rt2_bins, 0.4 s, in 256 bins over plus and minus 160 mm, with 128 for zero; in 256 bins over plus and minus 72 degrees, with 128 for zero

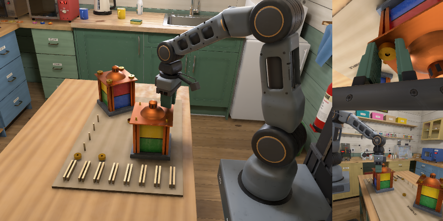R 365 -242 177, 0 0 -100, 39 92 0, 24. Base. Camera 363 598 649, 1 -86 -52, -100 -4 5

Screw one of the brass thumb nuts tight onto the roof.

0 128 128 128 128 128 128 150 128 128 128
